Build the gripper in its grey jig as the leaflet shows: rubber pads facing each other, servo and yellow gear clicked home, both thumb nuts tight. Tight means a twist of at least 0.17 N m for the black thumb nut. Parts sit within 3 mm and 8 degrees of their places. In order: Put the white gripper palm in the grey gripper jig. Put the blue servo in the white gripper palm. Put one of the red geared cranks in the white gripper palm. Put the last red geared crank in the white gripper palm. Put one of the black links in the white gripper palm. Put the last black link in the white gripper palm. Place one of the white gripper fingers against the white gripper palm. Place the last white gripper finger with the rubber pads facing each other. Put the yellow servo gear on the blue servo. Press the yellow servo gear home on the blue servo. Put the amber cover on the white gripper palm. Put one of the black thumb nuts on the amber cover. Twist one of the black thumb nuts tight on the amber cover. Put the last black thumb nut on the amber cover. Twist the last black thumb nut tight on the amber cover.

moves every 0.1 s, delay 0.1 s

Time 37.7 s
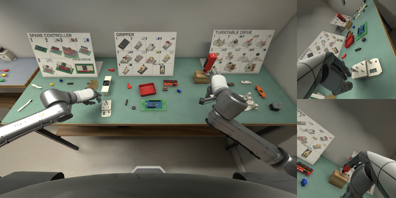C555 R575626354509587549515450585103t509490633i525612635m506613635r489613631e627619247 L418657351496595532418515445011t516462634i525435635m507435635r489457571e352593252 E500555

Lt501496500i500505500m500505500
Lt501496500i500506500m500505500
L501495500t499505500i500496500m500496500
L501489500499501500500t498510500i500491500m500491500
L504486504496506500500t498513500i500487500m500487500
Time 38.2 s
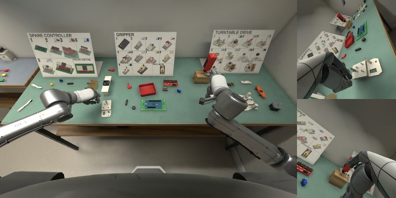C555 R575626354509587549515450585103t509490633i525612635m506613635r489613631e627619247 L419656352496595532418515445004t517459634i525439636m507439635r489457571e351591253 E500555

L510487512491514500500t498512500i500488500m500488500
L514491520486520500500t498512500i500489500m500489500e504455564
L516494525483523501500t498511500i500489500m500489500e516470568
L518495523484524502500t498511500i500489500m500489500
L518496519486522502500t498511500i500489500m500489500
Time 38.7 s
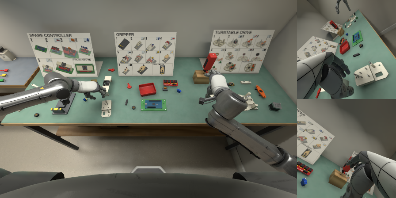C555 R575626354509587549515450585103t509490633i525612635m506613635r489613631e627619247 L423653358500599515406506465038t514476634i525422636m507422635r489457571e353576275 E500555

L513501512489516502500t498511500i500489500m500489500
L507506505494508501500t498512500i500489500m500489500
L503508501i500492500m500492500
hold
L500501499
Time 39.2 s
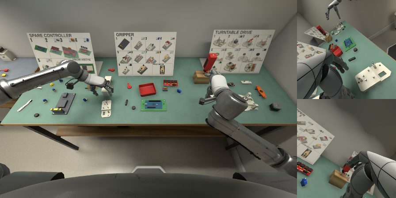C555 R575626353509587549515450585103t509490633i525612635m506613635r489613631e627619246 L429655363500600500401500488071t511493635i525405636m507405636r489457571e363579290 E500555

Lm500499500
hold
L501501496
L502504489500501500500
L503507482
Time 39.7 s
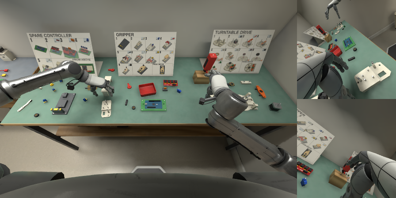C555 R575626354509587549515450585103t509490633i525612635m506613635r489613631e627619246 L429656363500600500401500488075t511495634i525404636m507403635r489457571e363579290 E500555

L505511475
L505514473
L505516476
L504515484e499505495
L502515492
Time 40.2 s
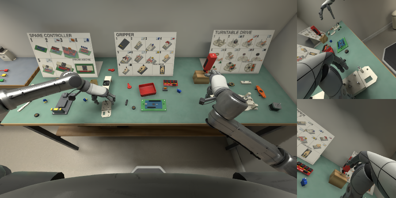C555 R575626354509587549515450585103t509490633i525612635m506613635r489613631e627619247 L431663351500600500401500489075t511495634i525404636m507403635r489457571e360582284 E500555

L500514497
L500513499
L501509499
hold
L500500499
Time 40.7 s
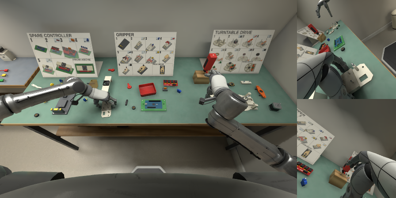C555 R575626354509587549515450585103t509490633i525612635m506613635r489613631e627619247 L432670350500600500401500489075t511495634i525404636m507403635r489457571e361585284 E500555

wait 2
L500498499i500502500m500503500
Lt500498500i500504500m500505500
Lm500505500
Li500504500m500505500
Lt500498500i500504500m500505500
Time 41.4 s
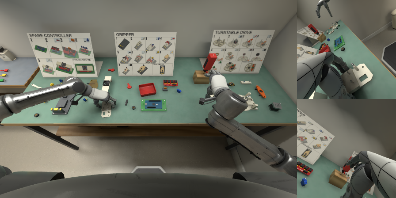C555 R575626354509587549515450585103t509490633i525612635m506613635r489613631e627619247 L432670350500600500401500489069t511493634i525407636m507408635r489457571e361585284 E500555

Li500504500m500505500
Lt500498500i500504500m500505500
Lt500498500i500505500m500505500
Lt500497500i500505500m500505500
Li500505500m500505500
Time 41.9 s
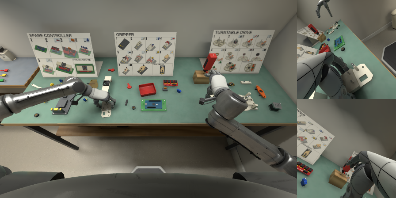C555 R575626354509587549515450585103t509490633i525612635m506613635r489613631e627619247 L432670350500600500401500489061t512491634i525413636m507415635r489457571e361585284 E500555

Lt501497500i500505500m500505500
Lt500501500i500506500m500501500
Li500501500m500501500
Lt500492499i500503499m500504498r500499499
Lt501483499i499505499m500507498r500500497
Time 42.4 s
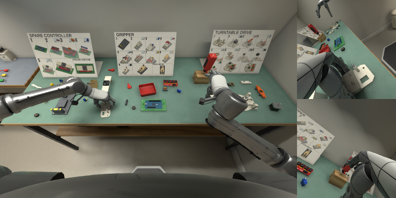C555 R575626354509587549515450585103t509490633i525612635m506613635r489613631e627619247 L432670350500600500401500489056t512491634i526419636m507419635r489457571e361585284 E500555

Lt501479498i499508498m500509497
Lt501481498i499509499r500500497
L500498499t501480497i499511498m500511497r500500497
Lt501480498r500500497
Lt501480498r500500497
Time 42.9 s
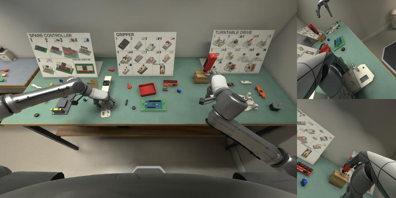C555 R575626354509587549515450585103t509490633i525612635m506613635r489613631e627619247 L431669350500600500401500489053t512489634i525419635m507420635r489457567e361585284 E500555

Lt501480498r500499497
Lt501480498r500499497
Lt501480498r500499497
L501497499t501480498
L501493499t501480498r500499498
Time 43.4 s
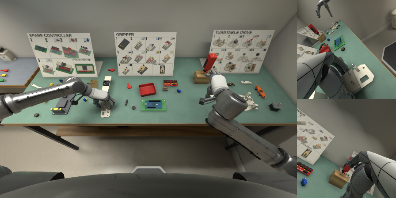C555 R575626354509587549515450585103t509490633i525612635m506613635r489613631e627619246 L431669350500600500401500489053t512489634i525420635m507420635r489456562e361585284 E500555

L500489499t501480498m499511498
L500487499t501480498r500498499
L500488499t501480498
L500493499t501480498
L500497499t501480498
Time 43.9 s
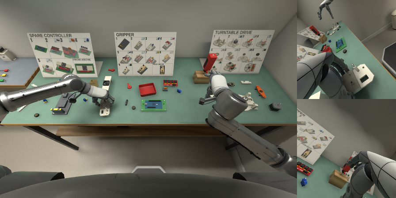C555 R575626354509587549515450585103t509490633i525612635m506613635r489613631e627619247 L431664350500600500401500489053t512489634i525420635m506420636r489453560e360582284 E500555

Lt501480498
Lt501480498
L501497499t501480498
L500490499t501480498
L498483499501498500500t501480498
L489480499505488500500t501480498
L480483500509477499500t501480498
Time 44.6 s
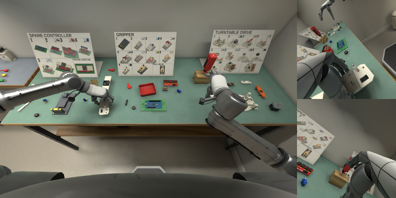C555 R575626354509587549515450585103t509490633i525612635m506613635r489613631e627619246 L431661350500600501401500488053t512489634i525420635m506420636r489453560e358580283 E500555

L473489500513469498500t501480498
L471493500514465497500t501480498
L472494500513464496500t501480498e494539440
L471493501512462496500t501480498
L468493502511461495500t501480498
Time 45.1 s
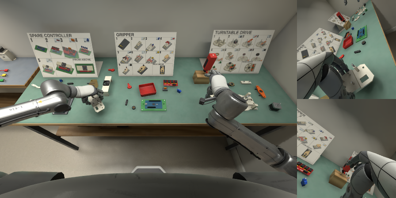C555 R575626354509587549515450585103t509490633i525612635m506613635r489613631e627619247 L417655352497598521425512435053t512489634i525420635m506420636r489453560e351589254 E500555

L466492503510460494500t500480498
L466492503508460494500t500480498
L466492503507460494500t500480498
L466494503506460493500t500480498
L466496503504460493500t500480498
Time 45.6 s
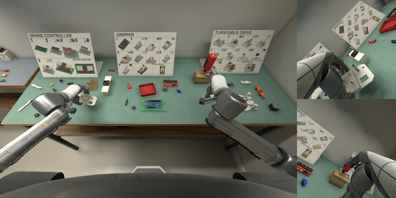C555 R575626354509587549515450585103t509490633i525612635m506613635r489613631e627619247 L401650355492595530480528406053t512489634i525420635m506420636r489453560e363613236 E500555

L467499504503460493500t500480498
L467501504502460492500t500480498
L467503504500460491500t500480498e538528526
L467503504499461491500t500480498
L468502505497462492500t500480498
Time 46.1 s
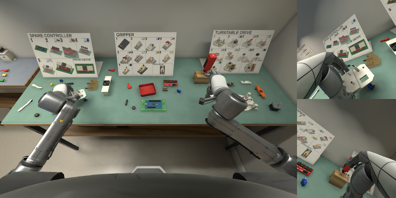C555 R575626354509587549515450585103t509490633i525612635m506613635r489613631e627619247 L383650357488596526550528418053t512489634i525420635m506420636r489453560e384633240 E500555

L469501505495463492500t500479498
L471500505493464492500t500479498
L472499505492466492500t500479498e515493553
L473499504491468492500t500479498
L475503504491471493500t500479498
